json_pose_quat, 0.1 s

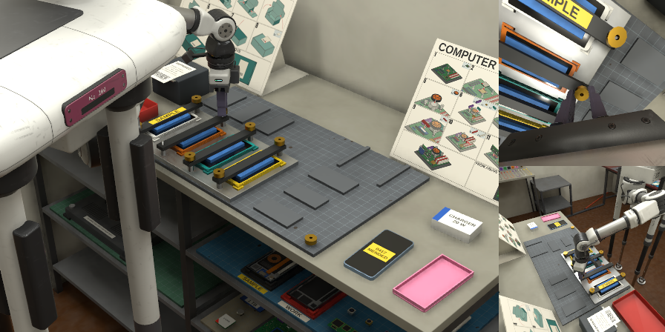R 780 83 923, 0 0 -100, 90 43 0, 25. Base. Camera -774 -891 1929, 73 42 -54, 49 -87 -2
{"arm": {"position": [0.780, 0.083, 0.923], "rotation": [0.001, 0.534, 0.845, 0.000], "gripper": 0.025}, "base": [0.000, 0.000, 0.000]}

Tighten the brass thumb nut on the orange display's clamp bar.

{"arm": {"rotation": [0.001, 0.735, 0.678, 0.000], "gripper": 0.013}}
